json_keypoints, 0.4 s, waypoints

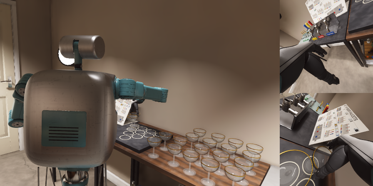R 637 -295 130, 1 3 -100, 91 42 2, 96, tips 15 -10 123, 21 106 124, 4 103 126. L 347 115 91, 0 0 -100, -100 0 0, 88, tips 15 5 124, 21 -98 125, 4 -98 125. Base. Camera -902 -270 555, 99 -4 -16, -3 -100 4
{"right": {"points": [635.2, -298.3, 250.1, 584.4, -319.7, 128.8, 689.5, -270.6, 131.6], "thumb": [14.9, -10.0, 123.4], "index": [20.9, 105.9, 124.1], "middle": [4.2, 103.0, 125.7]}, "left": {"points": [347.0, 114.7, 211.3, 292.9, 114.7, 91.4, 400.9, 114.8, 91.3], "thumb": [15.2, 4.8, 124.3], "index": [21.1, -98.2, 125.3], "middle": [4.2, -98.3, 125.2]}, "base": [0.0, 0.0, 0.000]}

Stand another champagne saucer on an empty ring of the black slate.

{"right": {"points": [623.7, -309.0, 274.2, 572.1, -327.9, 152.8, 679.4, -284.0, 155.8], "thumb": [15.0, -11.1, 123.3], "index": [20.9, 103.0, 125.1], "middle": [4.3, 103.2, 125.7]}, "left": {"points": [346.9, 114.7, 211.4, 292.8, 114.8, 91.5, 400.9, 114.9, 91.4], "thumb": [15.4, 5.0, 124.3], "index": [21.0, -98.3, 124.8], "middle": [4.2, -98.5, 125.2]}, "base": [-0.3, -0.1, 0.000]}
